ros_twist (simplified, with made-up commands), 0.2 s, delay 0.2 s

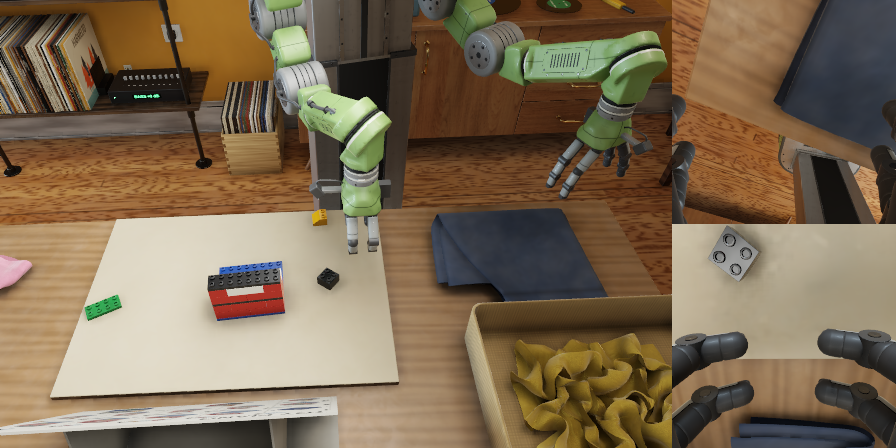R 427 -143 94, 1 -1 -100, -98 18 -1, 41, tips 18 -29 130, 18 28 130, -18 28 130, -18 -28 130. L 427 327 143, 0 0 -100, 20 -98 0, 126, tips 18 74 147, 18 -74 147, -18 -74 147, -18 74 147. Base. Camera 1099 -332 824, -69 15 -71, 23 97 -2

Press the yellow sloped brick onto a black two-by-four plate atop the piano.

right_twist: {linear: {x: -0.044, y: 0.140, z: -0.040}, angular: {x: -0.02, y: -0.03, z: -0.02}}
right_gripper: {position: 0.041}
right_thumb: {thumb_x: 0.000, thumb_y: 0.000, thumb_z: 0.000}
right_index: {index_x: 0.000, index_y: 0.000, index_z: 0.000}
right_middle: {middle_x: 0.000, middle_y: 0.000, middle_z: 0.000}
right_ring: {ring_x: 0.000, ring_y: 0.000, ring_z: 0.000}
left_twist: {linear: {x: 0.000, y: 0.000, z: 0.000}, angular: {x: 0.00, y: 0.00, z: 0.00}}
left_gripper: {position: 0.126}
left_thumb: {thumb_x: 0.000, thumb_y: 0.000, thumb_z: 0.000}
left_index: {index_x: 0.000, index_y: 0.000, index_z: 0.000}
left_middle: {middle_x: 0.000, middle_y: 0.000, middle_z: 0.000}
left_ring: {ring_x: 0.000, ring_y: 0.000, ring_z: 0.000}
cmd_vel: {linear: {x: 0.000, y: 0.000}, angular: {z: 0.00}}
